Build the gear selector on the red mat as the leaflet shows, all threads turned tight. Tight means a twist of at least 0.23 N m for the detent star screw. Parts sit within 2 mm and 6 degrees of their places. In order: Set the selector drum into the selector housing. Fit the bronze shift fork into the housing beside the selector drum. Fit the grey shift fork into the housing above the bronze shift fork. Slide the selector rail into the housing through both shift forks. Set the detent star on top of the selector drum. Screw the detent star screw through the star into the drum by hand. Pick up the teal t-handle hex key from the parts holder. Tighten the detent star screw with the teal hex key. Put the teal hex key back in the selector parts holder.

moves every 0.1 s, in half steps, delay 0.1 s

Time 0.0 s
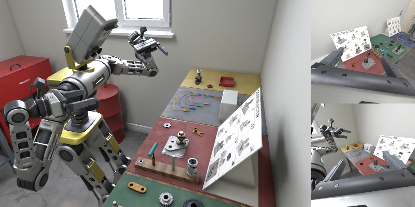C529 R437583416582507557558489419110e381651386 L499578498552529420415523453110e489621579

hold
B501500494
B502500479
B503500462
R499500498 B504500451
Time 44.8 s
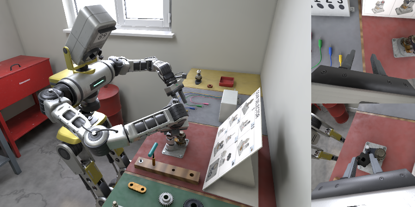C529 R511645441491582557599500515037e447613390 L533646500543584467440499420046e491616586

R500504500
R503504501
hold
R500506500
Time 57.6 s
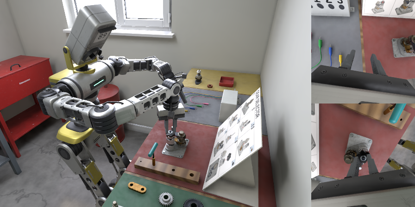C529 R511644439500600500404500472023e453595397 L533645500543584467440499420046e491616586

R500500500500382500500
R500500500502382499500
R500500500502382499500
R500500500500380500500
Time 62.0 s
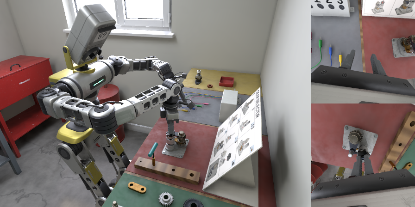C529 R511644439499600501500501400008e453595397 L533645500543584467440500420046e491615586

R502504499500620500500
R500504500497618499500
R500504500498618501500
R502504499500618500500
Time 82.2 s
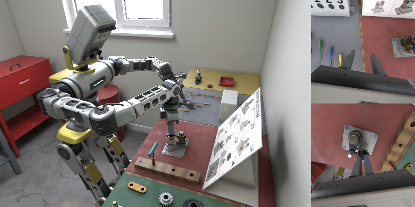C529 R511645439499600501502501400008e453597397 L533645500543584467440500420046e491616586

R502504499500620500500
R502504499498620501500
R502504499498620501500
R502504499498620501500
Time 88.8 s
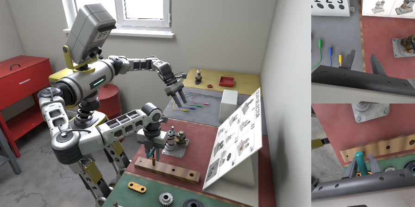C529 R492654409499600500593501464032e430604374 L533645500543584467440499420046e491615587

R500500500500500500468
hold
hold
hold
hold
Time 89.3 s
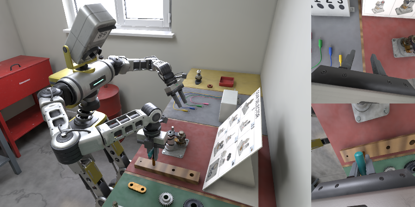C529 R492654410499600500593501464014e429604374 L533645500543584467440499420046e491615587

hold
R500488500 L491500496
R500476500 L479500489499498498500
R500458500 L467500476498494497500
R500444500 L456502461497490495500
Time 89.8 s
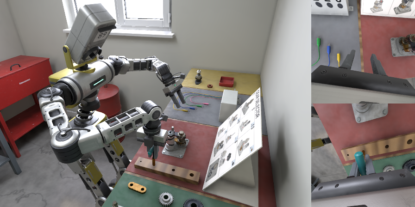C529 R492651410499600500593501464014e430603374 L530645499545583467441500419046e491615586

R500436500 L449502442494482490500
R501436502500498500500 L444502426493474484500
R505442509500484500500 L442502411491468482500e555550365
R509448515500466500500e514464512 L443500404490466480500e556522343
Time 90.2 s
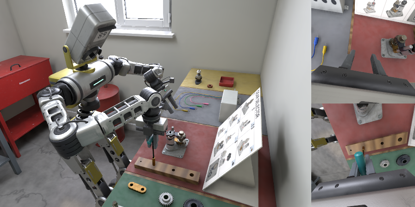C529 R492637410500600500594500465014e431597374 L518646485556577471454500411046e498623573

R515456521500448500500e517456518 L448502401491466477500e547482325
R518462526500436500500 L450502400493466476500e539438319
R516472527500434500500e521476520 L455506406495468480500e521392320
R515478526502438499500e518472519 L465508414496470481500e493380332
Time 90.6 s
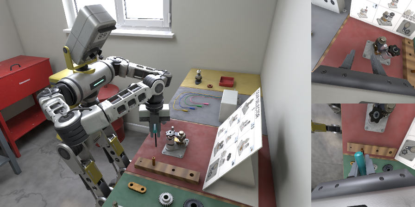C529 R495628415499600500600501506014e435590378 L507646464574565484478500402046e508620536

R517478529502438499500e519474521 L472510419498470480500e462402343
R521476532500432500500 L477512418499470479500e441436354
R523478535500428500500 L485516425499474482500
R524480537500426500500e527476533 L501522439499480487500e438476416
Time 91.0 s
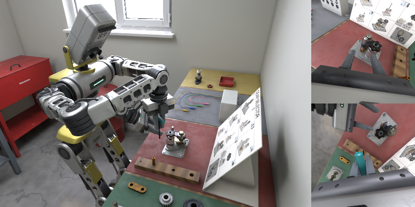C529 R499623421500600500585500552014e440585382 L501649446586552501501501400046e501599501

R525482538500426500500e525476534 L511524461499488494500e457472447
R524482540501426497500e528484535 L518516483498494497500
R523488538501426497500 L514512496
R524490537500426500500
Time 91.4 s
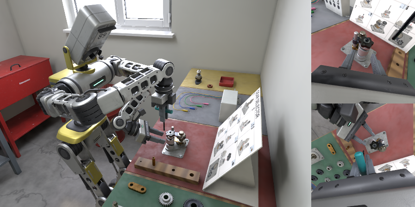C529 R505619430500600500545500589014e446581390 L504653439588547509510500401046e492596489

R523496535500428500500 L502502499
R523502535500430500500
R518512531500440500500
R514524524500456500500
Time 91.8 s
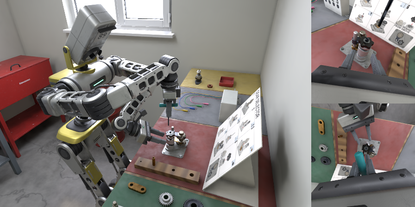C529 R510619437499600500493500600014e451581397 L505653439588547508510500400046e492597489

R508530514502474499500
R503530505
R500520500
hold
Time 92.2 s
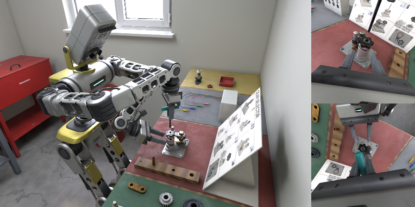C529 R511625440500600501477499597014e453585399 L504653439588547508510500400046e492597489

R500502500
hold
hold
R501508497500498500500 L510504501
R501516495498496501500 L520510502
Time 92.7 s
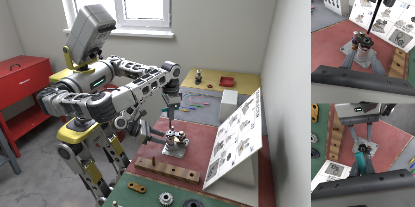C529 R511626440500600501477499597014e453585399 L505653439588547508509500400046e492597489

R502518496498496501500 L527516502
R502516499 L529516501
R500514500 L524514502
R500512500 L517510501
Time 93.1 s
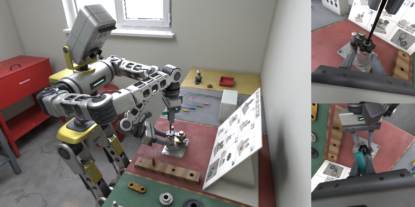C529 R512630439499600500475500597014e454587398 L510656439588547508510500400046e494598491

R500508500 L508504502
L503502501
hold
L500500500500500500460
L500500500500500500460
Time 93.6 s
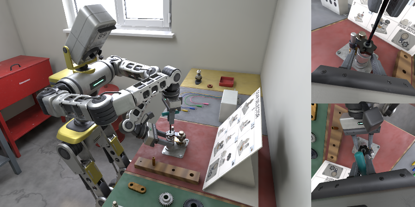C529 R511630439500600500475500597014e453588398 L512657440588547508510500400046e494598492

L500500500500500500460
L500500500500500500490
L500500500500500500490
L500500500500500500490
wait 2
R499504498500546500500
R499504498500592500500
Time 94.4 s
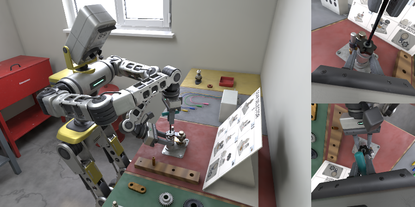C529 R511630439500600500475500597014e453588398 L512657440588547508510500400038e494598491

R499504498500612500500
R500504500498614501500
R500504500498614501500
R498504501500614500500e496488498
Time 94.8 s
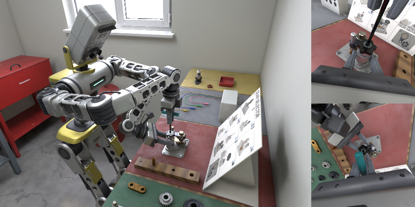C529 R511631439499600500548500588014e453587398 L512657440588547508510500400038e494598492

R500504500500614500500
R500504500500614500500
R501504502500614500500
R501504502499614498500
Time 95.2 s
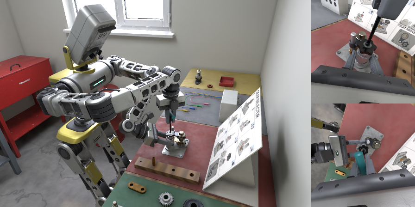C529 R511631439499600500597501523014e453585398 L512657440588547508510500400038e494598491

R501504502497616499500
R501504502500616500500
R503504501500614500500
R503504501500614500500
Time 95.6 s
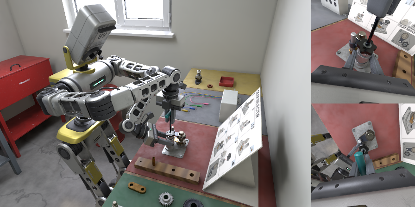C529 R511631439499600501581501442014e452583398 L512657440588547508510500400038e494598491

R503504501498616501500
R503504501498614501500
R503504501500602500500
R502504499500588500500
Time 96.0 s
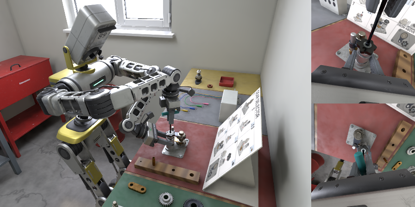C529 R511631440499600501513501401014e452582399 L512657440588547507508500400038e495598492

R502504499500582500500 L503500501
R502504499498576501500
R502504499498550501500
R502504499
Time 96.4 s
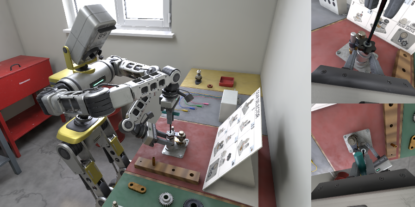C529 R511631440500600501457501410015e452580399 L512657440588547507508500400038e495598492

hold
hold
R502504499500498500500
R502504499500492500500 L500500500500496500510
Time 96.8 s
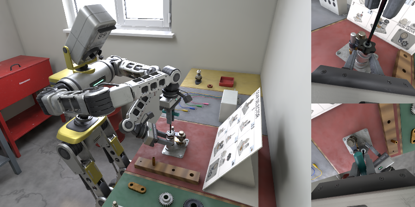C529 R511631440500600500451500413015e452580399 L512657440588547507508500400038e495598492

R500504500500494500500 L500500500500496500508
hold
hold
hold
